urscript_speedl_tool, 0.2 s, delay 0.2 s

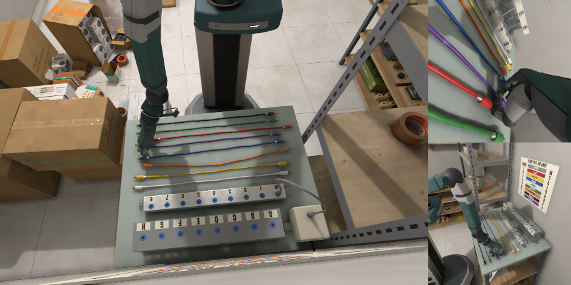R -297 829 388, -40 92 3, -15 -4 -99, 0, tips 18 36 105, 19 54 107, 7 44 69. Base. Camera 827, -3 90 44, 100 3 0

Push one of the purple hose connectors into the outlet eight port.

speedl(in_tool([-0.016, 0.001, -0.034, 0.00, 0.00, 0.00]), a=5)
rq_move(255)
set_thumb([0.000, 0.018, -0.007])
set_index([0.003, -0.016, -0.010])
set_middle([0.000, 0.000, -0.009])
set_base([0.000, 0.000, 0.00])
